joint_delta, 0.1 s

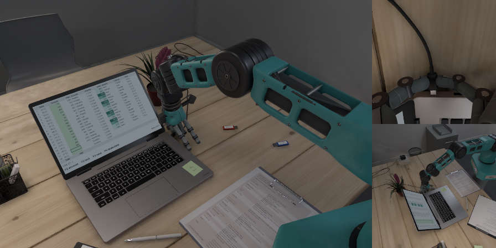R joints -26 77 49 12 53 170, 628 240 6, 6 -11 -99, -90 -43 0, 7, tips 0 -13 108, 19 87 107, 0 9 110, -19 87 107. Camera -127 442 676, 74 -23 -63, -29 -96 1

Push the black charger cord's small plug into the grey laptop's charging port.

R498500500500500501493t500511493i500499500m500484489r500500500
